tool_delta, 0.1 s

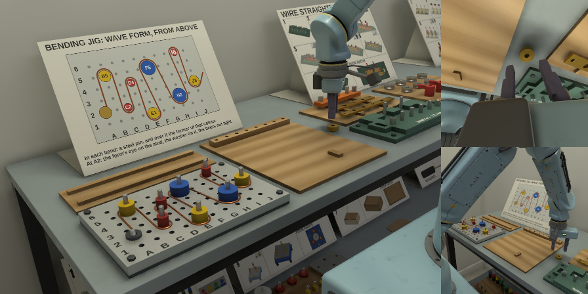R 243 314 973, 1 100 -1, 33 1 94, 38. Camera 368, -2 37 93, 100 6 0

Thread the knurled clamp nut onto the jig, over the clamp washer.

R500503511499500500500
